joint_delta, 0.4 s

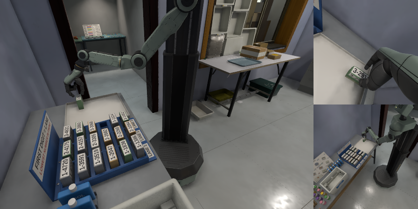R joints 83 35 67 14 -71 -27, 228 -681 106, -4 5 -100, 54 -84 -7, 22, tips 19 27 148, 20 85 150, 8 52 89, -13 48 79. Torso joints 730. Base. Camera 1047 -25 587, -84 -12 -54, -13 99 -1

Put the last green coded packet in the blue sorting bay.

R499501455503537490501t500500500i500500500m500500500r500501500 B500500500
